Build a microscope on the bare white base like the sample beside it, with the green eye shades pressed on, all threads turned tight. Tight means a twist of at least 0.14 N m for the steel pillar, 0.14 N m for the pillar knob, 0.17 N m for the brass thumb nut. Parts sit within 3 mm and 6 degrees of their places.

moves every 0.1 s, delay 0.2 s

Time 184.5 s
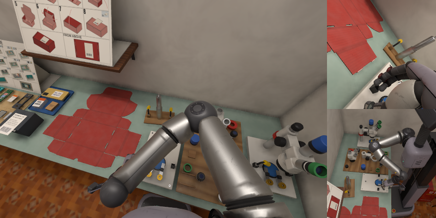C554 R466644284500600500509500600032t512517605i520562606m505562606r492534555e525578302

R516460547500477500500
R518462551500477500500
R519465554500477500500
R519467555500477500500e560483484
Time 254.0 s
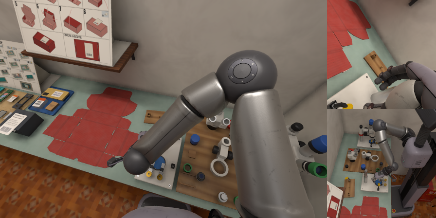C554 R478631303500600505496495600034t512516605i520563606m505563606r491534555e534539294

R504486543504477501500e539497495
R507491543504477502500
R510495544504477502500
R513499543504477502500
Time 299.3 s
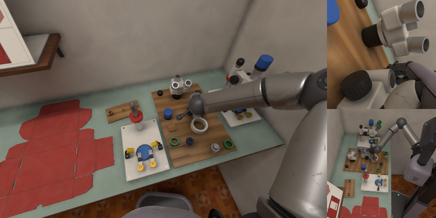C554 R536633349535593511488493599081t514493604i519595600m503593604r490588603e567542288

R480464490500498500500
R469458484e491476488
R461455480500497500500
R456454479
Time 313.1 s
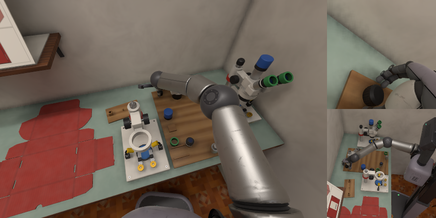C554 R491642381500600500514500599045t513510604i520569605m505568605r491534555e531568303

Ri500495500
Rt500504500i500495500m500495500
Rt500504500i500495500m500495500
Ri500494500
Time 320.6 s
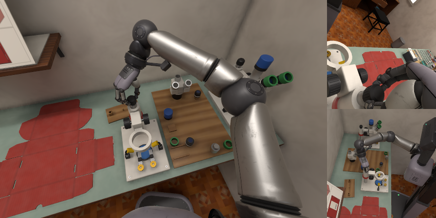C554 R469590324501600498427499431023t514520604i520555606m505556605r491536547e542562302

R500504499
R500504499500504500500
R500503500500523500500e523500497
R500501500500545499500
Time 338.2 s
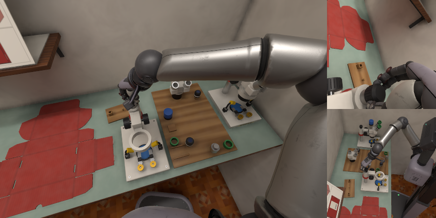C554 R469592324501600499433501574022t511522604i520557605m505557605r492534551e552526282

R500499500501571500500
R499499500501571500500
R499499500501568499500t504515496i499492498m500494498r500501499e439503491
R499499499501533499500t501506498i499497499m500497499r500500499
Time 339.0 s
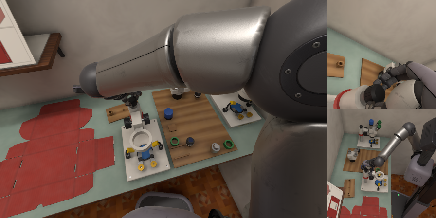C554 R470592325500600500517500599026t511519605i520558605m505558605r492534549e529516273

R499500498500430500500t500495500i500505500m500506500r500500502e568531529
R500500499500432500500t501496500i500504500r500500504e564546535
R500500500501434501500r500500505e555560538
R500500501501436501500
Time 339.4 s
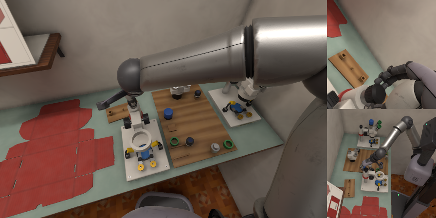C554 R469592324501600499441501580036t512515605i520563605m505563605r492534551e550525282

R501500502501436501500
R500499501500435500500t500506500i500495500m500495500r500500501e505564531
R500499500500433500500
R499500499500431501500t500506500i500495500m500495500
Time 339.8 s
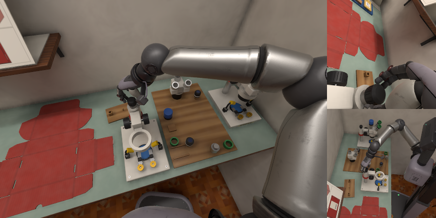C554 R469592325501600500402501519036t512515605i520563605m505563605r492534555e560546293

R499500499500430501500t500505500i500495500m500495500e456533521
R499500499500440501500t500505500i499500500m500495500
R499499498500461501500t500501500i499499500m500499500
Rt500508498i499496499m500497498r500500499
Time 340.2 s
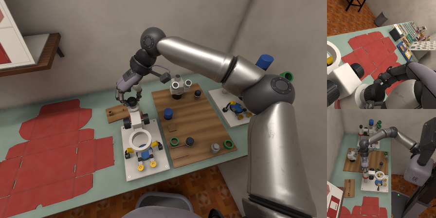C554 R469592325500600500417500444025t513520605i520558606m505558606r492534555e548559301

Rt500515495i499492498m500494497r500500497
Rt501518495i499492498m500493497
Rt500515496
Rt500512497i500494499m500494498r500500498
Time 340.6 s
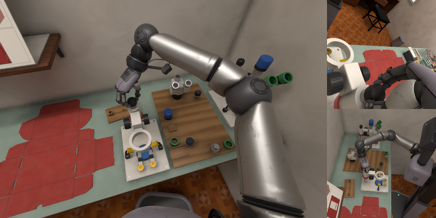C554 R469592324500600500427500432023t513522604i519557605m505558605r492534553e544560301

Rr500500498
Rr500500498
R499499498r500500498
hold
Rr500501498
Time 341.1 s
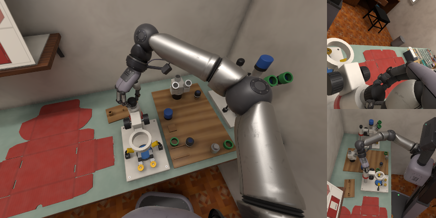C554 R469592324500600500427500432023t513521604i520557605m505558605r492534550e544560301

Rt500513496r500501498
Rt500515496i499494498m500493498
Rt500513496m500494498r500501499
R499499498500502500500t500513497i499495499r500501499
R499499498500520500500
R499499498501542500500m500495499e536490491
R500499498501560500500
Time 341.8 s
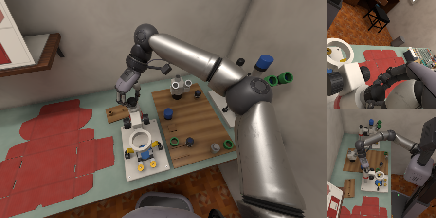C554 R469593324500600500426500433023t513521604i520557605m505557605r492536547e546559301

R500499499500567500500t502514496m500494498
R499499499500567501500t502515496i499494498e529456475
R499499499500565501500t503517495i499493498m500492497
R498499499500564502500i499492498
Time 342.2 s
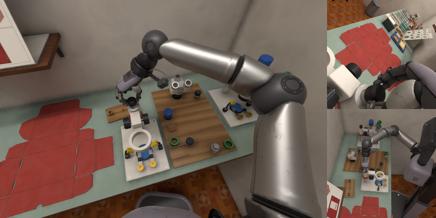C554 R469592324501600501400501494023t511522604i520557605m505558605r492536547e559549295

R498499499500563502500
R499499499500565501500t504517495
R499499499500567501500e443444460
R499499500500569501500
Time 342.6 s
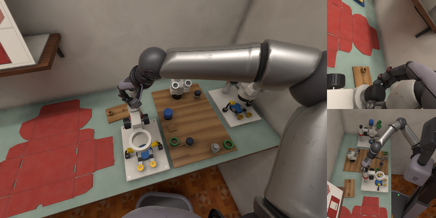C554 R469593324501600500422501563022t511522604i520557605m505558605r492536547e553527283

R499499500501570501500
R499499500501571500500e431487479
R499499500501571500500
Rt502509498i499496499m500496499e462506499
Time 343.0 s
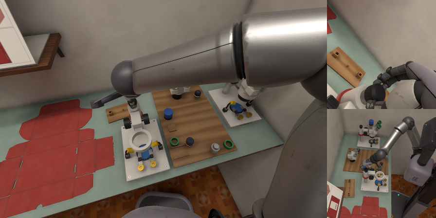C554 R469592325500600499491501600022t512522604i520557605m505558605r492536547e532516272

R500499499500502500500t499500500i500501500m500501500
R500499499500462500500t500499500i500502500m500502500e538501510
R501499499500439500500t500498500i500503500m500502500
R500500499500432500500t500497500i500504500m500504500
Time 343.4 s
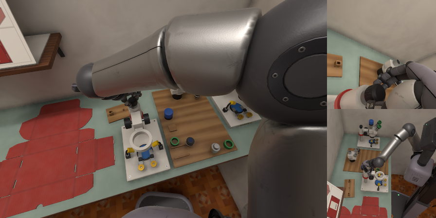C554 R470592325500600500530500595025t511521604i520558605m505559605r492536547e528516272

R500500499500430500500t500495500i500505500m500505500r500499502e568525526
R499500499500431500500r500499504
R500500500500434501500r500499504e559557538
R500500501501436501500r500499505
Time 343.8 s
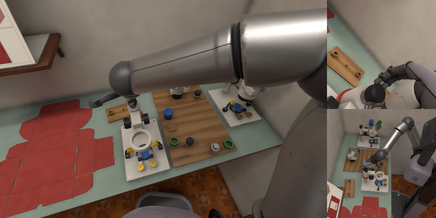C554 R469592324501600499454501589033t512517604i520563605m505563605r492535548e549523281

R501500501501436501500t501499500r500499504
R501499501501436500500t501506500i499495500m500495500r500499504e511567533
R500499500501433500500t501505500
R500500500500431500500t500505500i500495500m501495500
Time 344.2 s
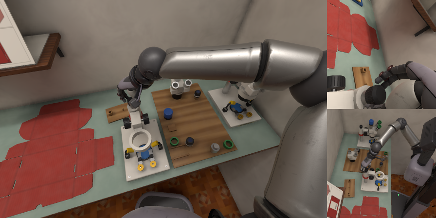C554 R469592324501600499406501533037t512515604i520564605m505564605r492534554e560544293

R499500499500430501500t500504500i500495500m501495500
R498500498500440502500t500504500i500495500m500497500
R499499498500479501500t500501500i500499500m500499500e486508505
R499500499500522500500t500508498i500497499m500498499r500500499
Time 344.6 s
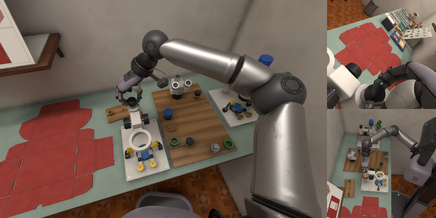C554 R469592324501600500410501457026t513520605i520559606m506559606r492534555e550558300

R500499499501554500500t500515496i499495498m500495498r500500497e538480485
R500499498501565500500t501518495i499493498m500493497
R499499498500567501500i499492498
R498499498500565501500i499491498m499491497r500500498e509444471
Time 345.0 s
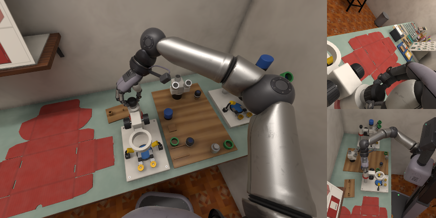C554 R469592325501600500402501478024t512522604i520558605m505558605r492534553e557553297

R498499498500564502500t502516495r500500498
R498499498500563501500t503517495r500500498
R499499499500565501500r500500498
R499499499500567501500
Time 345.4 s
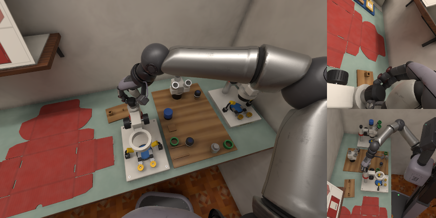C554 R469593324501600500414501551023t512522604i521557605m505557605r492534551e557533286

R499499500501570501500r500501498
R499499500501571500500
R500499500501571500500e431489479
R499499500501570500500e437503490
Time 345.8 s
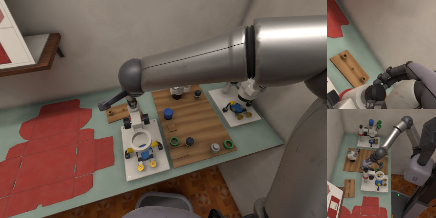C554 R469593324500600499475501597022t512522604i521557605m504557605r492534549e536516274

R500499499501554500500i498491498r500501499e456509499
R500499499500532499500
R500499499500513500500
Rt506517495r500501499
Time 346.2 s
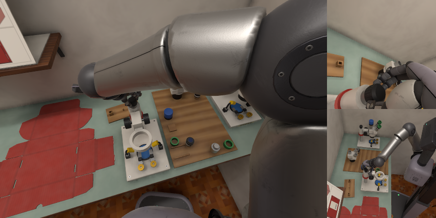C554 R469592325500600500546500589023t510522604i520557605m505558605r492535548e520518272

hold
hold
R501499499500488500500t505511498i499495499m500493498
R501499499500477500500t501503500i500499500m500498500
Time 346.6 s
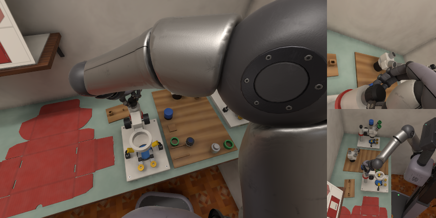C554 R469592324500600500552500585023t510522604i520557605m505558605r492536547e519518272

R501499498500469500500t500499500i500501500m500501500e528495503
R500499499500466500500t499498500i500502500m500503500
R500500499500465500500t499497500i500503500m500504500
R500500499500465500500t499495500i500505500m500506500r500499501
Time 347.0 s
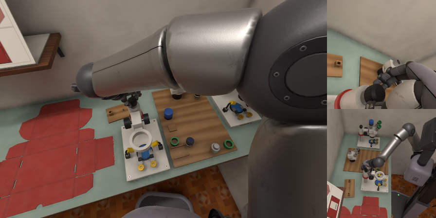C554 R469592325500600500529500596026t511520605i521559606m505559606r492536547e527516273

R500499499500466500500t501495500m500504500r500499504
R500499500500466500500t502506500i499493500m500494500r500498509e534508511
R499500500500466500500t502507500i499493500m500494500
R500500500500466500500i499492500m500494500r500499505
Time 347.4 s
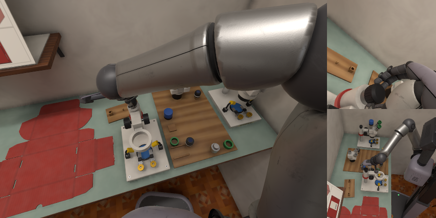C554 R469592324500600500488500599035t511516605i521563606m505564606r492535549e537517275

R500500499500466500500t501501500i500498499m500496499
R500500499500471500500t500507498i500494498
R499500499500499500500t500513496i499491497m500494497r500500497e502502502
R499499499500531500500t500518494i499488497m500492497e471485488
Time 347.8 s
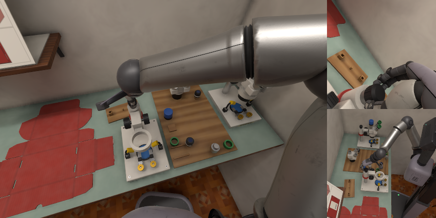C554 R469592324500600500451500587025t513520605i520558606m505558606r492534556e548522279

R498499499500556499500
R499499499501566500500t500517495r500500498e436482479
R500499500501569500500t504516495i498491497m500491497r500500498
R501499500501566500500t508516496r500500498
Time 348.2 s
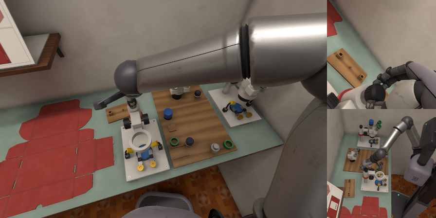C554 R469593324500600499482501598021t508523604i521555605m505558605r492534553e535517275

R502499499501548500500t511516496i497492498r500500498e459506495
Rt513516496i497493498r500500498
Rt516516496m499490496r500500498
hold
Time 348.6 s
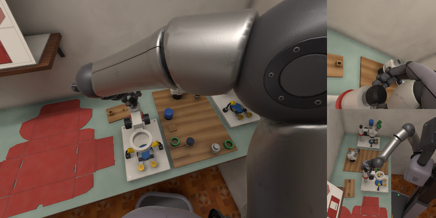C554 R470593325500600500548500588020t503523603i521555605m506558605r492534550e520518272

Rt516517495i497490497m499492497r500501498
R499499499
R499499499499489500500t508508499i498495499m500496499r500500499
R499499499499467500500t499500500i500499500m501500500r500499501
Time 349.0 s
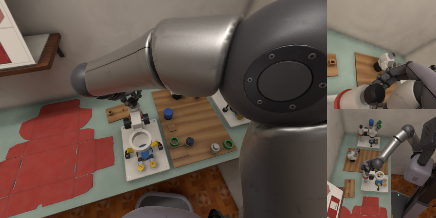C554 R469593324500600501551500586020t505523603i521556605m505557605r492535548e519518272

R499499499500447500500t500498500i500501500m501501500e547495506
R499499499500435500500t499497500i500503500m500503500
R499499498500432500500t499497500i500503500m500504500e566512519
R499499498500431500500t501494500i500507500m500507500r500500502
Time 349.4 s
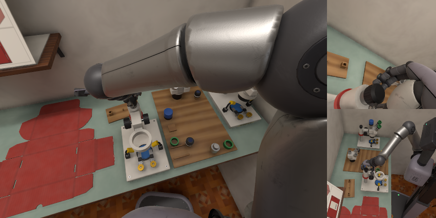C554 R469593325500600499503501600025t505521604i522558606m506559605r492534549e532517274

R500500499501432500500t505494501i499506500m500507500r500500504e565540532
R500500500501433500500t506496501i499504500m500503500r500500505e559556537
R501500501501435501500t505498501m500499500r500500504
R501500502501436501500t503500500m500498500r500500503
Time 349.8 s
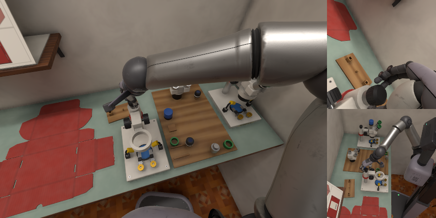C554 R469592324501600499430501572038t509515604i521565606m505566605r492534552e553528284

R501500501501436501500t502500500e511565532
R500500500501434500500
R500500499500437500500i499499500
R499499499500455501500
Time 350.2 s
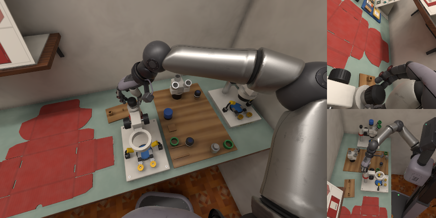C554 R469592324501600500400501505037t512515605i521565606m505564605r492534555e560549295

R499499498500476501500
R499499498
hold
hold
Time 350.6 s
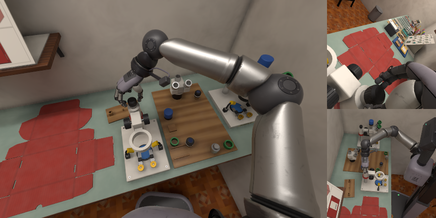C554 R469592324500600500406500467037t512515605i520564606m505564605r492534555e555556299

R499500500500500500500
hold
Rt501505500i500493500m500495500
hold
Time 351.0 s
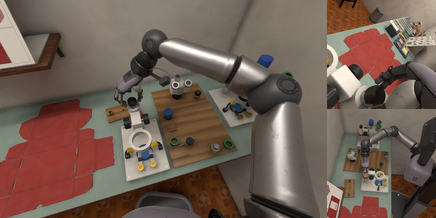C554 R469592324500600500406500466037t512515605i520564606m505564605r492534555e554556299

R499500501t500505500i500493499m500495500
Rt500505500i500493499m500495500
Rt500500499i500497500m500495500
Rt500499500i500499500m500495500
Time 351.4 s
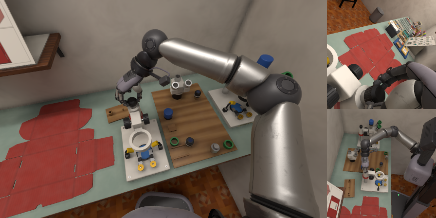C554 R469592324500600500406500466026t513519605i520557606m505558605r492534555e554556299

Rt500509498i499496499m500497499
Rt501522494i499490496m499493496r500500498
R500499499500501500500t503531489i498485495m499488494
R499499499500508500500t502525492i498487496m499489496r500500497e506499498
R498499499500515500500m500489496
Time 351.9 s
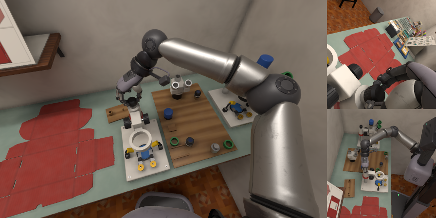C554 R469593325500600500406500466023t513521604i520556605m505557605r492534554e554556299

R498499499500520500500t501525491i498487496r500500498
R499499499500522500500t503527490i498486496m500488495r500500498
R499499500500522500500t505530488i498486495m499486494r500500498
R498499501501522500500t507531487i498486495r500500498e509486492
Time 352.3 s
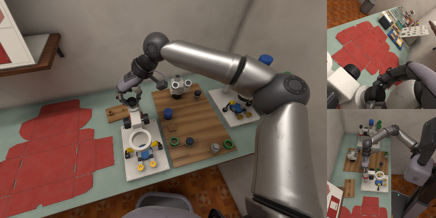C554 R469593324500600500401500486022t510521604i520554605m506557605r492534551e557554297

R498499501500522500500t509531487m499484493r500500498
R498499501500521500500t510531487r500501498
R498499501500515500500
Rt513531487i496487495r500501499
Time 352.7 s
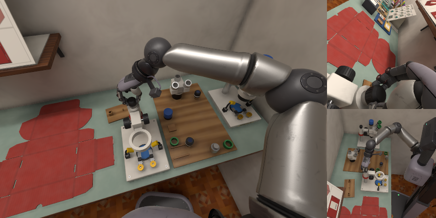C554 R469593324500600500401500510020t506522604i522553605m505557605r492534549e560549295

hold
Rt516531487r500501499
hold
Rt517531487i497487495
R499499502500506500500t518532486
R499499502500513500500
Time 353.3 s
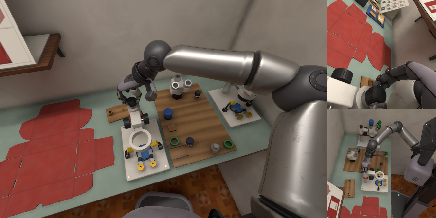C554 R469593324500600500401500517020t505522604i521552605m506557605r492535547e560547294

R499499501500520500500
R498499501501524500500t519532486i496486495r500501500
R498499502501525500500e493474487
R498499503500525500500t521532485m498483492
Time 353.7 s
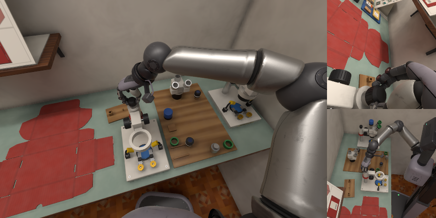C554 R469593324499600500405500530020t505522604i521552605m506557605r492536547e560542291

R500499505500521500500t515532485i497489495
Rt494518492i499490496m499483494
Rt491507498i499490496
R507498502
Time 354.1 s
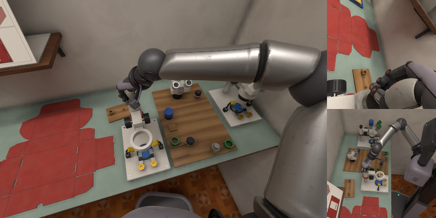C554 R468593324499600500415499553000t526547594i518546603m504551603r492537547e559534288

Rt492506498i499488496m500486494
Rt492507497m499485493
Ri499487495m499485493
Rt491509496m498484493
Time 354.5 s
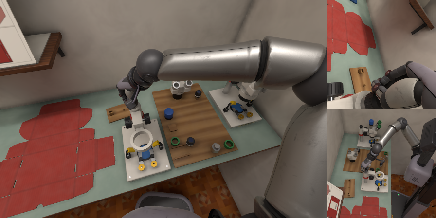C554 R468592324499600500417499555000t526547596i519545604m506551605r492537547e558534287

Rt490508497i497488495r500500499
R503499499500500500500t489502499i497493498m498488495r499501498
Rt488494502i497497500m500492497
Rt488486505i499501502m501496499r500501498
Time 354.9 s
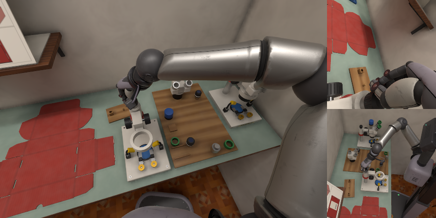C554 R468592324499600500417499555000t526546597i519545604m504550605r492537546e558534287

R504500500t489486505i500502502m500497499r500499501
Rt490488504r500499503
R504499501t492498501i499494498m499492496r500498504
R505494501t494509496i498488494m499486493
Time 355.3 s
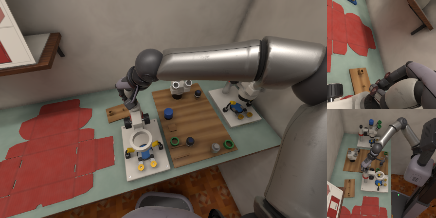C554 R467592324498600500417499555000t523541598i518548607m505551606r491536546e558534287

R505489501t495516492i498485492m499483491r500500501
R505484501r500501499
R504482501
Rt496513494i502484492r500501498
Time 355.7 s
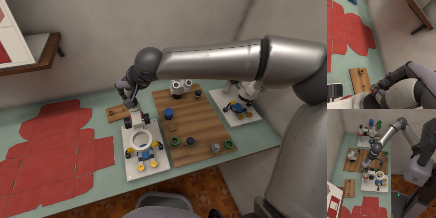C554 R467590324499600500417499555000t521544597i515547605m507548605r491536549e558533286

R504494497t494511495i502489494m498491495
R500498499t490489507i505503502m499500503r500498508
Rt490490507
Rt489491506
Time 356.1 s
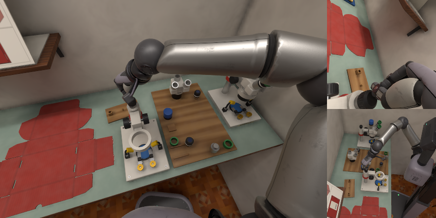C554 R468587324499600500417499556000t523546598i515541603m505541602r491536547e557532286

Rt490494502i501499500m500501501r500500502
Rt492499499i500497499m500499500r500500498
Rt498508496i499494498m500496498
Rt501520491i498489495m499491495r500500498
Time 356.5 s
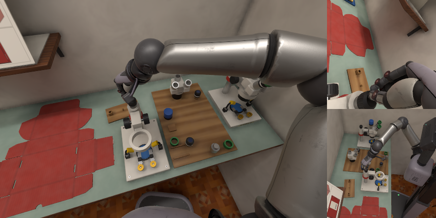C554 R468587324499600500417499555000t514536604i520545606m505541605r491534555e558532286

Rt500517493i498491496m499493496r500500498
Rt500505497i499499499m500502499r500500499
Rt499486501i500512501m501516502r500500501
Rt499473502i500520501m501527503r500500503
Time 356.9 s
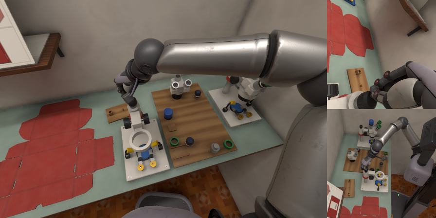C554 R468587324499600500417499555000t514540603i520544605m505538603r491534552e558532286

Rt498473502i501519500m500523502
Ri500513500m499515501
Rt500493500m500506500
Ri499502500m500502500
